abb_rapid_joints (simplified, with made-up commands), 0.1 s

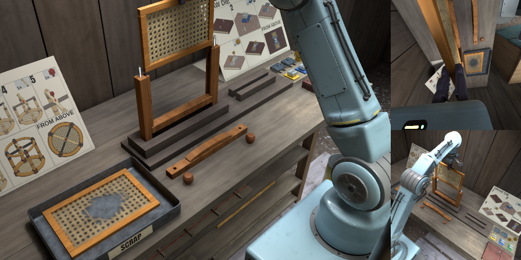R joints 5 33 12 50 -47 120 -127, 631 7 442, 1 1 -100, -100 -1 -1, 11. Torso joints 524. Base. Camera -98 618 779, 58 -52 -63, -67 -74 0
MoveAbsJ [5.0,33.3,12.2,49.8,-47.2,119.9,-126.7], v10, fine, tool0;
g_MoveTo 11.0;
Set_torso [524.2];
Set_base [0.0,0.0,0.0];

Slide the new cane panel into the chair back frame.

MoveAbsJ [5.7,32.6,12.8,52.6,-45.0,116.3,-124.6], v150, fine, tool0;
g_MoveTo 0.2;
Set_base [-0.1,-0.1,0.0];
